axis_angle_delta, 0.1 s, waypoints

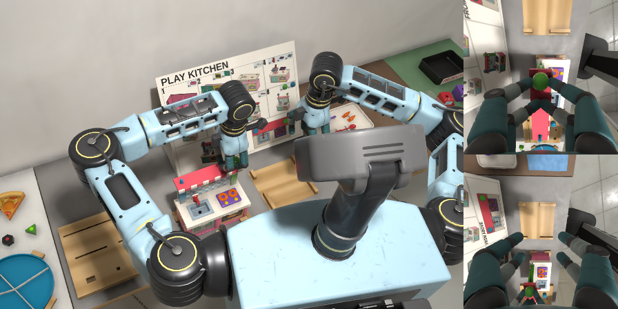R 453 -124 221, -1 0 -100, -96 -29 1, 51, tips 19 -34 130, 19 34 131, -19 34 131, -19 -34 131. L 428 76 184, 0 0 -100, -96 -27 0, 18, tips 19 17 130, 19 -18 131, -19 -6 127, -19 6 127. Base. Camera -221 255 1109, 58 -16 -80, -18 -98 7

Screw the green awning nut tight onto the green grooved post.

right position: 0.1 -0.1 0.0; rotation: -0.10 0.97 0.22 0.1; gripper: 5.2; thumb: 0.0 0.0 0.0; index: 0.0 0.1 0.0; middle: 0.0 0.1 0.0; ring: 0.0 -0.1 0.0
left position: 1.1 0.0 0.0; rotation: 0.00 0.00 -1.00 36.5; gripper: 0.4; thumb: 0.0 -1.3 -0.5; index: 0.0 2.1 -0.9; middle: 0.0 0.9 -0.5; ring: 0.0 -0.9 -0.5
base: 0.1 0.0 0.0
